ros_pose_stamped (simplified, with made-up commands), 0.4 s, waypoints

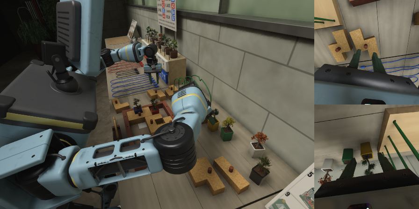R 675 -62 90, 52 6 -85, -10 100 0, 64. L 541 372 120, 1 -1 -100, -91 42 -1, 34. Base. Camera 293 -581 601, 21 80 -56, 95 -31 -8
right_pose: {position: {x: 0.6753, y: -0.0617, z: 0.0905}, orientation: {x: -0.047, y: 0.960, z: 0.015, w: 0.274}}
right_gripper: {position: 0.0639}
left_pose: {position: {x: 0.5405, y: 0.3724, z: 0.1195}, orientation: {x: 0.540, y: -0.842, z: 0.008, w: 0.002}}
left_gripper: {position: 0.0337}
base: {forward: 0.0000, left: 0.0000, turn_left: 0.000}

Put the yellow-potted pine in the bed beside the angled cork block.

right_pose: {position: {x: 0.6986, y: -0.0589, z: 0.0534}, orientation: {x: -0.039, y: 0.961, z: 0.013, w: 0.275}}
base: {forward: -0.0001, left: 0.0001, turn_left: 0.000}
